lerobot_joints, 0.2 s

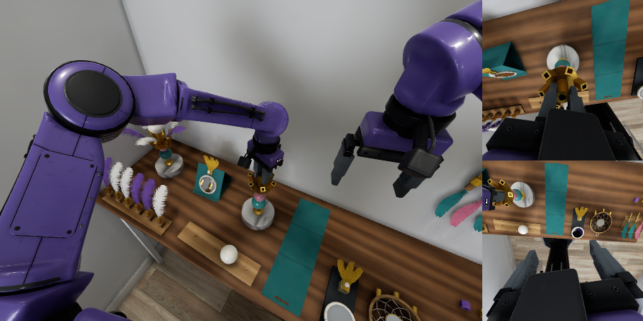R joints 150 39 60 110 100 108 -157, 401 -139 447, 0 0 -100, 0 -100 0, 94. L joints 124 10 45 84 -27 -74 33, 539 57 239, 0 0 -100, -60 -80 0, 22. Torso joints 824. Base. Camera 128 19 740, 66 17 -73, 24 -97 0
{"right_j1.pos": 150.0, "right_j2.pos": 39.3, "right_j3.pos": 59.9, "right_j4.pos": 109.7, "right_j5.pos": 100.3, "right_j6.pos": 108.1, "right_j7.pos": -157.0, "right_grip.pos": 100, "left_j1.pos": 123.6, "left_j2.pos": 9.8, "left_j3.pos": 45.1, "left_j4.pos": 83.5, "left_j5.pos": -26.9, "left_j6.pos": -74.1, "left_j7.pos": 33.2, "left_grip.pos": 23, "t1.pos": 824.2, "forward.pos": 0.0, "left.pos": 0.0, "turn_left.pos": 0.0}

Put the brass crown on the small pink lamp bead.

{"right_j1.pos": 150.0, "right_j2.pos": 39.3, "right_j3.pos": 59.9, "right_j4.pos": 109.7, "right_j5.pos": 100.3, "right_j6.pos": 108.1, "right_j7.pos": -156.9, "right_grip.pos": 100, "left_j1.pos": 123.1, "left_j2.pos": 9.8, "left_j3.pos": 44.7, "left_j4.pos": 83.7, "left_j5.pos": -27.5, "left_j6.pos": -73.2, "left_j7.pos": 33.0, "left_grip.pos": 17, "t1.pos": 824.3, "forward.pos": 0.0, "left.pos": 0.0, "turn_left.pos": 0.0}
